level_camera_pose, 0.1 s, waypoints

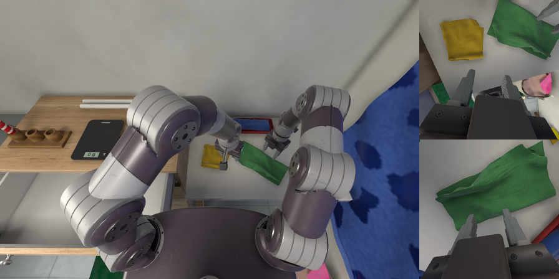R 295 742 438, -8 99 -7, -64 0 77, 52. L 83 627 360, 13 98 18, 90 -4 -43, 53. Base. Head 0 55. Camera 827, 0 82 57, 100 0 0
R574686359492599493436500577052 L521657340513598518590496457053 B500500500 E500500

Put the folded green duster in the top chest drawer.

R572689362491599489426500567052 L535666342517597520587495451053 E501500
